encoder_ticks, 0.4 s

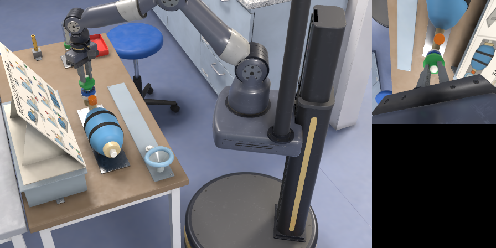R joints -4 51 54 0 75 32, 641 47 173, -1 1 -100, 46 89 0, 20. Torso joints 507. Base. Camera 36 1440 1214, 13 -75 -65, -99 -17 -1
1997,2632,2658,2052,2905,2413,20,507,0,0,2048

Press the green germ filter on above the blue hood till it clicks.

1997,2641,2666,2052,2888,2413,10,507,0,0,2048
